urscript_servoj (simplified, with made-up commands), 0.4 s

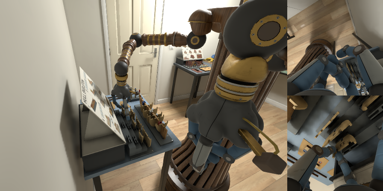R joints 49 86 -106 111 78 -81 64, 622 -241 110, 0 -11 -99, 100 0 0, 0, tips 0 -9 178, 144 0 160, 0 10 178, -144 0 160. L joints 73 93 -79 115 98 -99 -117, 581 412 357, -1 0 -100, 94 35 -1, 6, tips 0 18 170, -25 0 113, -1 -7 177, 15 0 151. Torso joints 381. Base. Camera 812 545 645, -36 -80 -49, -92 39 4
right: servoj([0.8534, 1.5082, -1.8565, 1.9327, 1.3579, -1.4210, 1.1173])
right: rq_move(255)
right: set_thumb([0.000, -0.009, 0.178])
right: set_index([0.144, 0.000, 0.160])
right: set_middle([0.000, 0.010, 0.178])
right: set_ring([-0.144, 0.000, 0.160])
left: servoj([1.2724, 1.6282, -1.3730, 2.0010, 1.7059, -1.7308, -2.0420])
left: rq_move(247)
left: set_thumb([0.000, 0.018, 0.170])
left: set_index([-0.025, 0.000, 0.113])
left: set_middle([-0.001, -0.007, 0.177])
left: set_ring([0.015, 0.000, 0.151])
set_torso([0.381])
set_base([0.000, 0.000, 0.0000])

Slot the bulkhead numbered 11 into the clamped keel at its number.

right: servoj([0.8657, 1.5678, -1.8211, 1.9756, 1.4069, -1.4359, 1.0805])
right: rq_move(254)
right: set_thumb([0.000, 0.005, 0.169])
right: set_index([0.131, 0.000, 0.169])
right: set_middle([0.000, -0.011, 0.164])
right: set_ring([-0.131, 0.000, 0.170])
left: servoj([1.2717, 1.6378, -1.3608, 1.9968, 1.7193, -1.7380, -2.0425])
left: rq_move(248)
left: set_thumb([0.000, 0.017, 0.166])
left: set_index([-0.026, 0.000, 0.113])
left: set_middle([0.000, -0.008, 0.177])
left: set_ring([0.018, 0.000, 0.149])
set_torso([0.373])
